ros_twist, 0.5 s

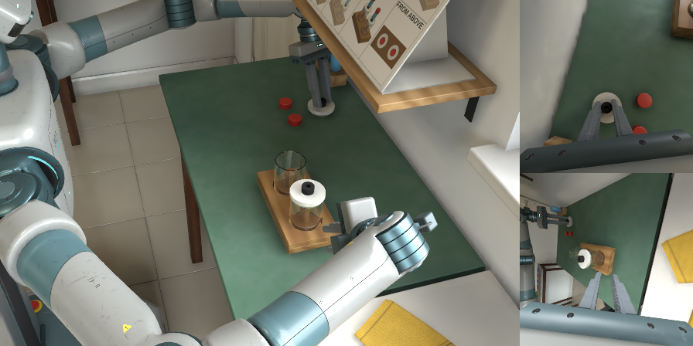R 580 -344 944, 0 71 -71, 1 -71 -71, 26. L 780 220 833, 12 -32 -94, -94 -35 0, 25. Base. Camera 251 -992 1720, 21 72 -66, 96 -27 1

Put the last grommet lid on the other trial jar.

right_twist: {linear: {x: 0.000, y: 0.000, z: 0.000}, angular: {x: 0.00, y: 0.00, z: 0.00}}
right_gripper: {position: 0.026}
left_twist: {linear: {x: -0.048, y: 0.040, z: 0.057}, angular: {x: 0.00, y: 0.00, z: 0.00}}
left_gripper: {position: 0.001}
cmd_vel: {linear: {x: 0.000, y: 0.000}, angular: {z: 0.000}}
